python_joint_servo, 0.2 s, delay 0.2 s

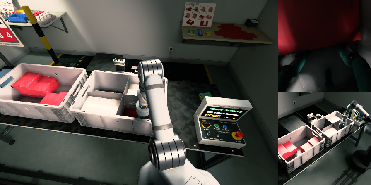R joints -47 26 55 116 -3 10 78, 478 234 35, 1 0 -100, 86 51 1, 74. Torso joints 739. Base. Head 10 49. Camera 17 181 871, 65 12 -75, 17 -98 0
arm.servo_j([-0.822, 0.455, 0.954, 2.017, -0.052, 0.182, 1.366])
arm.gripper.move(0.074)
torso.move(0.739)
base.move(0.000, 0.000, 0.000)
head.move(0.175, 0.848)

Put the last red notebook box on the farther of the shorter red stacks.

arm.servo_j([-0.801, 0.444, 0.934, 2.050, 0.205, 0.154, 1.106])
base.move(0.000, 0.000, 0.001)
